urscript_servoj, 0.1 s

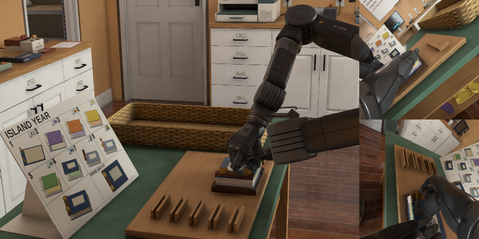R joints 111 37 -131 116 57 -28 53, 439 -84 70, 0 0 -100, 68 74 0, 11, tips 17 29 106, 18 64 108, 7 45 63, -10 42 56, -22 41 51. L joints 76 -7 -110 101 -164 85 -77, 377 -179 22, 27 -10 -96, -90 32 -29, 30, tips 55 -104 75, 27 -144 97, 4 -153 102, -17 -145 97, -40 -123 85. Torso joints 278. Base. Camera 390 1337 667, 15 -94 -29, -99 -15 -3
servoj([1.9409, 0.6425, -2.2826, 2.0225, 0.9904, -0.4854, 0.9173]) # right
rq_move(227) # right
set_thumb([0.017, 0.029, 0.106]) # right
set_index([0.018, 0.064, 0.108]) # right
set_middle([0.007, 0.045, 0.063]) # right
set_ring([-0.010, 0.042, 0.056]) # right
set_little([-0.022, 0.041, 0.051]) # right
servoj([1.3277, -0.1199, -1.9202, 1.7627, -2.8710, 1.4801, -1.3439]) # left
rq_move(176) # left
set_thumb([0.055, -0.104, 0.075]) # left
set_index([0.027, -0.144, 0.097]) # left
set_middle([0.004, -0.153, 0.102]) # left
set_ring([-0.017, -0.145, 0.097]) # left
set_little([-0.040, -0.123, 0.085]) # left
set_torso([0.278])
set_base([0.000, 0.000, 0.0000])

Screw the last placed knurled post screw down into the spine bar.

servoj([1.8403, 0.6511, -2.1355, 2.1054, 0.7872, -0.8414, 1.3647]) # right
rq_move(255) # right
set_thumb([0.018, 0.040, 0.101]) # right
set_index([0.020, 0.051, 0.101]) # right
set_little([-0.021, 0.041, 0.051]) # right
servoj([1.3345, -0.1174, -1.9096, 1.7662, -2.8499, 1.4780, -1.3546]) # left
rq_move(182) # left
set_thumb([0.056, -0.104, 0.075]) # left
set_middle([0.004, -0.148, 0.108]) # left
set_torso([0.275])
